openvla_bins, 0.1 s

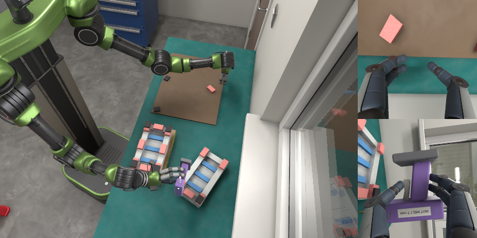R 9 236 1128, 99 -13 9, 1 -53 -85, 48, tips 0 -36 146, 12 31 147, -12 27 146. L 270 -243 1623, 0 53 85, 28 -81 51, 42, tips 0 30 146, 12 -29 147, -12 -29 147. Base. Camera 1302, 1 -54 -84

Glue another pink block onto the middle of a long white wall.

129 126 129 128 128 128 65 128 128 128 128 128 128 128 128 128 129 127 130 127 128 128 84 128 128 128 128 128 128 128 128 128 125 146 134
